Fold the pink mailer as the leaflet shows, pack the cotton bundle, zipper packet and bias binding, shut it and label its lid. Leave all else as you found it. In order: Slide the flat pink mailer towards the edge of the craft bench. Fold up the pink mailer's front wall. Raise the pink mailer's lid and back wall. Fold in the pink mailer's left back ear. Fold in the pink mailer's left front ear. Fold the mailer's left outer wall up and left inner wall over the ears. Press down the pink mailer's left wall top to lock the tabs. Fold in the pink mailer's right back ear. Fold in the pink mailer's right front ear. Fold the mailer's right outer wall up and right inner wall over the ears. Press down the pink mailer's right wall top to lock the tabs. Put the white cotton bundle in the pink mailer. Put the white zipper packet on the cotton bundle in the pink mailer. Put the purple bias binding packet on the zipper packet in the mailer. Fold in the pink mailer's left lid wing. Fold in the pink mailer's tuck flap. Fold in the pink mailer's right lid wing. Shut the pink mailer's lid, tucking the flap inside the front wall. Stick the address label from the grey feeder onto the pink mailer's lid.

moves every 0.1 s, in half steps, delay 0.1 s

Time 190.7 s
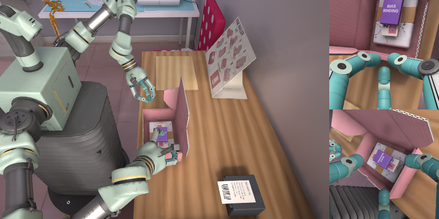C548 R501647345531556577505580440064t500460646i534520647m465520647e424635267 L486661413547580462425513436013t500514647i512493646m488493647e456586500

hold
R503488500516512521500 L496500492514520486500
R510480498531524544500 L497504479526536475500
R515474497542532562500 L505514447525534477500
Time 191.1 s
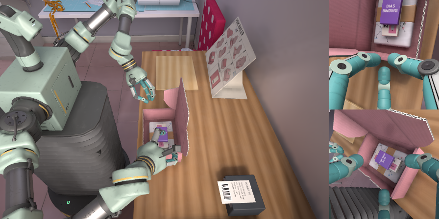C548 R501646345530554578496583444064t500460646i534520647m465520647e424635267 L485661412548579462421520442013t500514647i512493646m488493647e456585500

R515474497544530566500 L517524418
R515474497544528566500 L525530396e550516382
R515476497543526567500e519504508 L525530396
R514474499541526569500 L515520429500500500500
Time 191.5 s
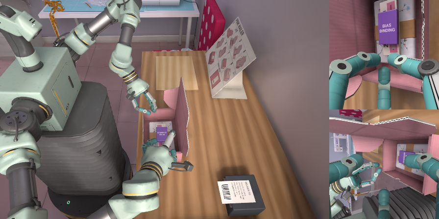C548 R504642344525543587452583472064t500460646i534520647m465520647e426637268 L489666397550579464417530453013t500514647i512493646m488493647e463584482

R513472500540524570500 L504508467
R513470503540520570500
R519472508538516569500
R539472525528512550500
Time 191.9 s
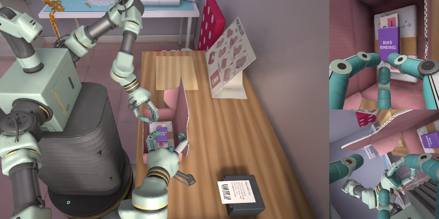C548 R507637344521530593417556501064t500460646i534520647m465520647e429637270 L491668390550579464417530453013t500514647i512493646m488493647e466586472

R552470541517506530500
R540476539
R518486523502502504500
hold
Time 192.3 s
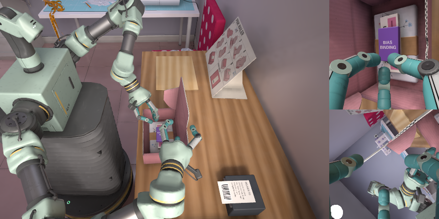C548 R515632349519524595408539509064t500460646i534520647m465520647e438637275 L491668390549579464417530453013t500514647i512493646m488493647e466586472

R496496502
hold
hold
hold
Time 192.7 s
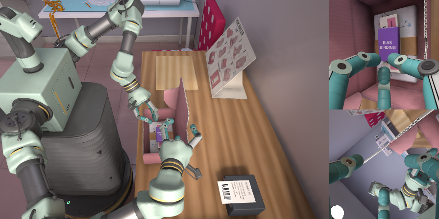C548 R515632349520524595408539510064t500460646i534520647m465520647e438637275 L491668390550579464417530453013t500514647i512493646m488493647e466586472

L499498504
R499498504 L499498504
L499498504
hold
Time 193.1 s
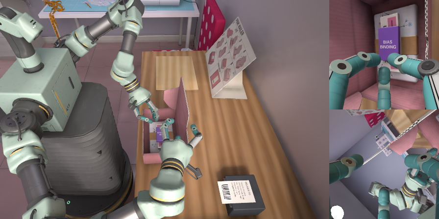C548 R515632350520524595408539510064t500460646i534520647m465520647e438637275 L491668390550579464417530453013t500514647i512493646m488493647e466586473

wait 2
R501500517500498500500 L513520490
R506502534499498502500 L527542478
R510508547500498503500 L536558470500498500500
R510508550 L533556473
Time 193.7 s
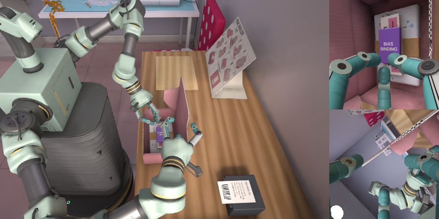C548 R516633352519525595408538509064t500460646i534520647m465520647e440637276 L493671389550579464417530453013t500514647i512493646m488493647e468589471

R509510552500498503500 L525546479
R508506549 L516538487
R504504535 L507534495
R501500517500500497500 L501532498
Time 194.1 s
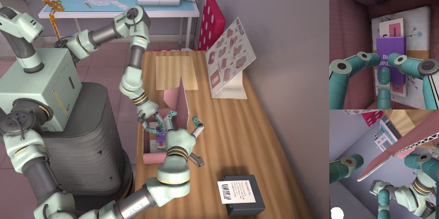C548 R518635361518525595407537508064t500460646i534520647m465520647e445639280 L499681384550579464418530452013t500514647i512493646m488493647e473597465

R495500506496496481500 L500526503
R492502504493490462500 Lt500505503m497501501
R490506505489488451500 Lt500508504m495502501
R489508507489486448500 Lt500510505m493502502
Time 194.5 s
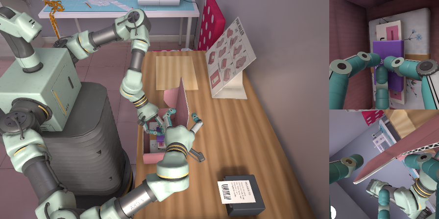C548 R518635363518525595412547504064t500460646i534520647m465520647e445639281 L499683383550578463418531453006t500508643i512493646m492491645e474600465

R485508506489488448500 Lt500511506m492502503
R481508504487490447500e482508487 Lt500513507m491502503
R478510505487494447500e477506483 Lt500514507m490502503
R478512505486494446500 Lt500516508m489502504
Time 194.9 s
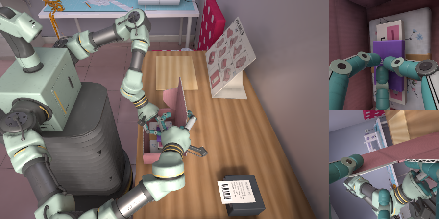C548 R515637364519526595432573494064t500460646i534520646m465520647e443642279 L499683383550578463418531452006t500508643i512493646m492492645e474600465

R479516506486494446500 Lt500517508m488501504
R481518507483494446500 Lt500518508m487501504
R485522508481494445500t500503501i505497501 Lt500520508
R487526510478494445500i509495501 Lt500521508m486501505
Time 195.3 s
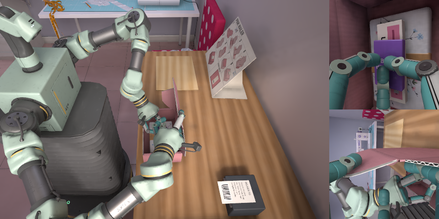C548 R511640364525527593460590485064t500457646i528524646m465520647e438644276 L499683383551578463418531452006t500508644i512493646m491493645e474600465

R489530509478494445500t500504499i503492500m504498499 Lt500522508
R491534511476494448500t500508498i499491499m509495498 Lt500523508m485500505
R498542512475494452500t500510497i496491498m511494497 Lt500524508m484499505
R502548513474496462500t500509499i500494500m507496499 Lt500524508
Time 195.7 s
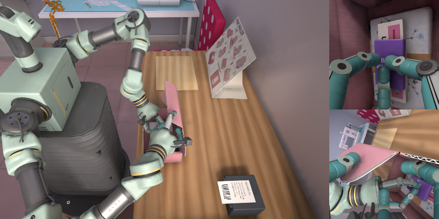C548 R509645364533529590492596472059t500455647i524519645m468518646e434646273 L499682383551578463418531452007t500510644i512493646m491494645e474600465

R508558515478502486500t500506500i504498501m501500500 Lt500525508m483498505
R513558516484508507500t500503500i507502502m496502501 Lt500525508m483498506
R511542512491508514500t500501500i507503502m495503501 Lt500525508m482497506
R505522507496504507500i507503502m495503501 Lt500525508m482496506
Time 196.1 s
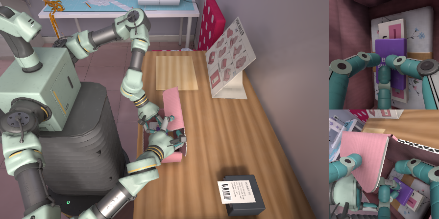C548 R510653366538535586505592460050t500458646i522513644m473516645e434647273 L500682384551578463418531452008t500511645i512493646m490495645e474600465

R497492500500496494500t500502500i506503501m496502501 Lm481496506
R491468498503490487500 Lt500525508m481495506
R490456497511492499500i505502501 Lm480494507
R493456496519498521500t500502500m498501500
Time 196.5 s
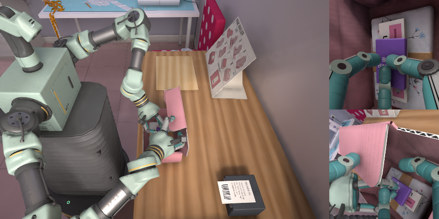C548 R510653366538535586507591460059t500456646i527517646m469518646e434647273 L500682384551578463418531452008t500512645i512493646m490495645e474600465

R498462496523502541500m499501500 Lm479493507
R503464497524504546500t500504500i505503500m497501500 Lt500525508
R502468494524506546500t500505500 Lt500525508m479492507
R500470487519506542500 Lm478492507
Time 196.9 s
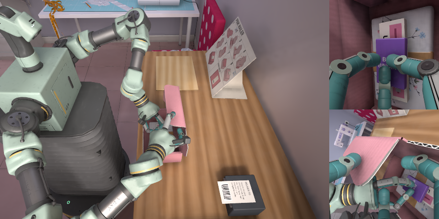C548 R509646365532530590489595472062t500457647i531518646m467519646e435646274 L500682384551578463418531452009t500512645i512493646m489495646e474599465

R495472472512504529500t500501500
R491476458506500515500 Lm478492506
R486478449502500507500
R484480447500500506500 Lm479494506
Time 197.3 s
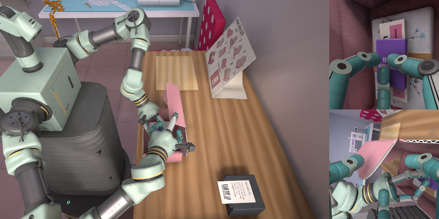C548 R508641361528528592469593482063t500461647i535520646m465519646e433644273 L500682383551578463418531452012t500513646i512493646m488492647e474599465

R489484448499502510500 Lt500523506
R493492452496504520500 Lm480497505
R505506457489508541500 Lt500522506m481497505
R515518463484512560500e523460509 Lt500521506m481498505
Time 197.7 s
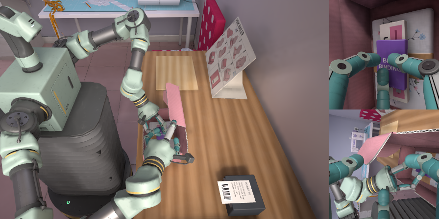C548 R506638351527530591462591482064t500460647i535520646m465519646e429642270 L500682383551578463418531452015t500515646i512493646m486490647e474599465

R523528467479516571500 Lt500520506m482498505
R524530468475520573500 Lt500519506m482499505
R523532467471526572500 Lm483500505
R521532468470528569500 Lt500518506
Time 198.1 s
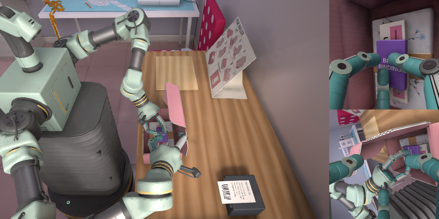C548 R508643344520547586432570478064t500460647i535520646m465519646e434634273 L500682383551578463418531452015t500515646i512493646m486490647e474599465

R521532468469532568500 Lt500517506m483501505
R525530474470534564500 Lm483501504
R526526501473528551500 Lt500516505
R526524528479520534500 Lt500515505m484502504
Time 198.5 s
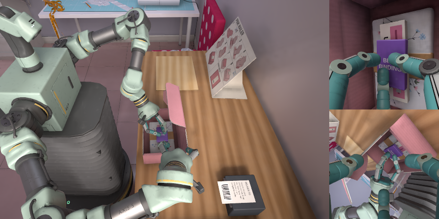C548 R513650337507571570404524486064t500460647i535520646m465519646e443627279 L500682383551578463418531452015t500516646i512493646m486490648e474599465

R518516531487510518500
R509506518 Lt500514505m484503504
Lt500513505m485504504
R499498502500500500500
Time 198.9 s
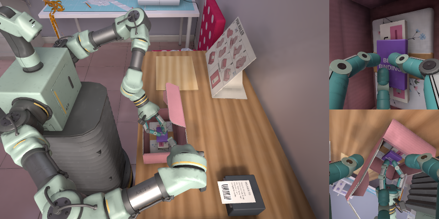C548 R516654340501578563400507494064t500460647i535520646m465519646e450624285 L500682383551578463418531452015t500515646i512493646m486490647e474599465

Lt500512505
R500502506 L496528505m486505503
R500522518 Lt500512505m486506503
R496542533500502500500 Lt500511505
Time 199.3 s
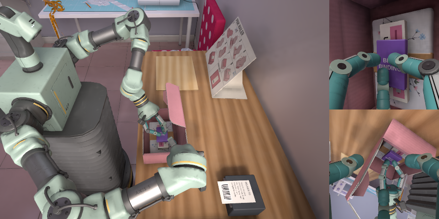C548 R516654341501578563400507494064t500460647i535520646m465519646e450624285 L500682383551578463418531452015t500515647i512493646m486490648e474599465

R481544531502502501500 Lt500511504m486507502
R465532523503504500500 Lt500511504m487507502
R447516513503504500500 Lt500511504m487508502
R436508514503504500500 Lt500510504m487509502
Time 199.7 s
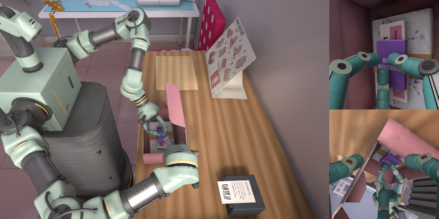C548 R512661346502577563400507496064t500460647i535520646m465519646e448629283 L500682383551578463418531452015t500515647i512493646m486490647e474599465

R436502527504506501500 Lm488509502
R444500544506506500500 Lm488510502
R458498562508508499500 Lt500510504
R473496572511512499500t500505499 Lm488511502
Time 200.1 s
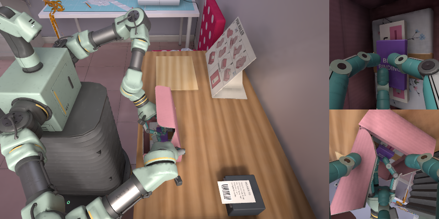C548 R502662350506576565400507501066t500457647i535520646m465519646e440632277 L500682383551578463418531452014t500514646i512493646m486490647e474599465

R494498576517520499500e500518500 Lt500509504m488511502
R506498576521528497500t500506499 Lm488511501
R521500568526534494500 Lm488511501
R533502560528538492500
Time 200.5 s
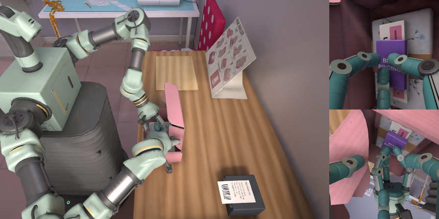C548 R501662363517568571402508516062t500463646i535520646m465519646e440635276 L500682383551578463418531452013t500514646i512493646m487492647e474599465

R545502549529538490500t500499501 Lm488510501
R552502541525534489500
R541500526516522493500t500497501
R517500511505508497500t500496501 Lt500509504
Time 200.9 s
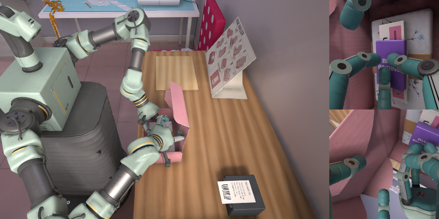C548 R509662372537554575408509539061t500464646i535520646m465519646e440641277 L499682383551578463418531452012t500513646i512493646m488494646e474599465

R484498491493490502500t500495501 L498526506503498503500m488508502
R458498475484476507500t500495501
R451496459477466509500t500495501
R456496450473460511500 Lm488507502
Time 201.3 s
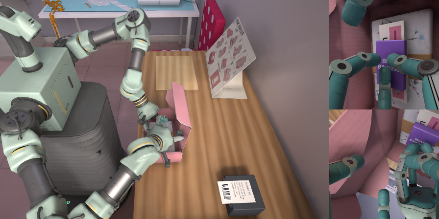C548 R506662370531559575406509532063t500461647i535520646m465519646e440640277 L499682383551578463418531452011t500513646i512493646m488494646e474599465

R468494444471458510500
R478494439472460508500
R490496434478470505500 Lm488506503
R503496432485478503500 L498524506
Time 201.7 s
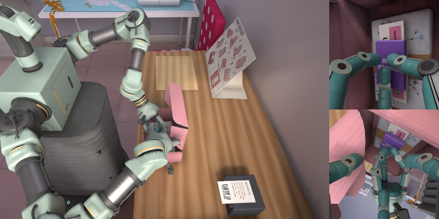C548 R500662359510572569401508507065t500458647i535520646m465519646e440634276 L499682383551578463418531452011t500513646i512493646m488494646e474599465

R514484431494486500500t500501499 L496508507
R523466438501488498500t500502499 L491488511503500503500
R548442465512484492500 L475460523t500510503m488504503
R571426497520474486500 L455434538m489503502
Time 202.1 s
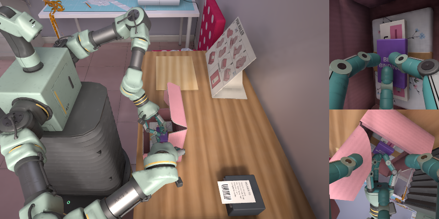C548 R503659346504574567400508497064t500459647i535520646m465519646e439631276 L499681384550579464418531452017t500519649i512493646m484499647e473598465

R588418520525468479500 L448420555t500497498m499497500e459432557
R590420524527468478500 L452426569t500493497m507495498e455438569
R583430520524474481500 L465448578t500492497m510495498e458458577
R571442515521478484500 L478466578m508496499e464476580
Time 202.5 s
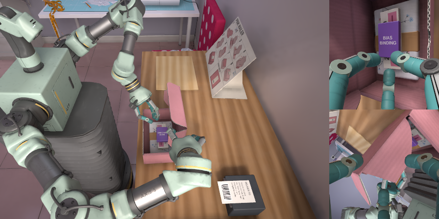C548 R519644349497562578404521480064t500460646i535520646m465519646e452626287 L491668394550578464418531452018t500518647i512493646m481496648e466587474

R560452516519482484500 L485478579
R541468535513488488500 L486478591t500499500
R521484559508494494500 L485476608500500503500
R505496556503498497500 L501484616494496516500
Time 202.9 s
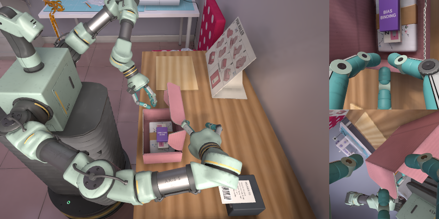C548 R530636353493553584409531473064t500460646i535520646m465519646e464621303 L488663410550579464418531453013t500515646i512493646m487493647e459583490

R498498533 L527498614485488537500
R497498510 L554510603478480554500e463580618
L568516596474476562500e485604592
L572524595476474569500e504602561
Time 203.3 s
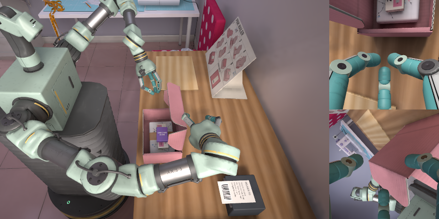C548 R530636359493553585409532473064t500460646i535520646m465519646e465622305 L493663430534585459418506444013t500514647i512493646m487493647e448590514

L572526598478474573500
L555518575482480558500
L527506539489490532500
hold
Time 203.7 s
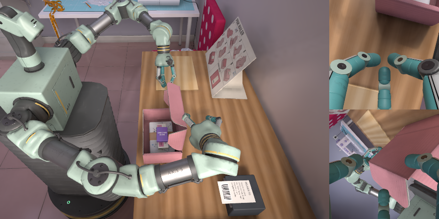C548 R530636359493553585409532473064t500460646i535520646m465519646e465622305 L505668446505587450433466434013t500514647i512493646m487493647e449606522

hold
hold
hold
hold
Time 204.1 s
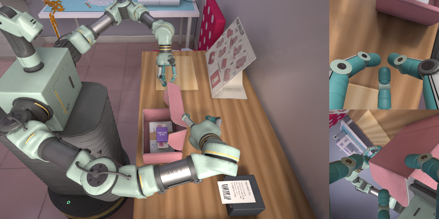C548 R530636359494553585409532473064t500460646i535520646m465519646e465622305 L505668446504586450434464434013t500514647i512493646m487493647e450607522

hold
R493500499 L497498497
hold
hold
hold
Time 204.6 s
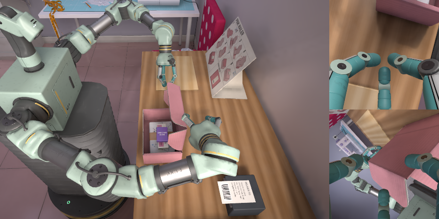C548 R530636359493553585409532473064t500460646i535520646m465519646e465622304 L505668446504586450434464434013t500514647i512493646m487493647e450607522

R497498503 L504498498t500501500i501500500m500499499
R495500522 L541502495t500509500i508495500m492495499
R492502540 L582506493t500518500i516491501m485491500
R489504553500498497500 L611512489t500524500i522488500m478487500
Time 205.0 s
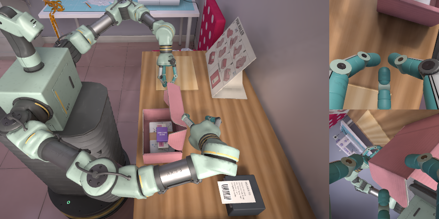C548 R530636359494553585409532473064t500460646i535520646m465519646e465622304 L506668446504586450434465434013t500515647i512493646m487493647e451607521

R487504549501496493500 L612512485t500524500i522488500m478487500
R473502532501488480500 L581512466m485491500
R457500514503480466500 L544510448t500508500i508495500e546512434
R445500500502474460500 L517512430e533504442
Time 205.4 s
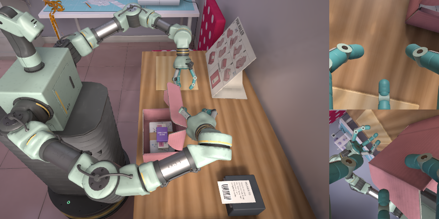C548 R528638369493553584412536470064t500460646i535520646m465519646e465625303 L527671443503586450434464434069t500543647i536479646m463479647e463611508

R441504495501472459500 L508512426501498498500
R441506495498474462500 L508514426
R441510495497474463500m501501500 L509512427
R440514497497476463500m501502500 L509512427
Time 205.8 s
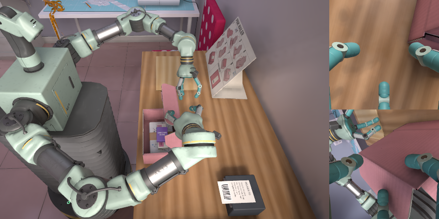C548 R519638368493554584428555459064t500460646i535520646m465518646e459628295 L530673431503587450434465434075t500546647i539477647m461477647e469612498

R443516496495474462500m502503500 L508512426
R444522495497472461500m502504501 L505514426
R447526495495470459500 L504514427
R450530494495470459500m501505501 L501518428
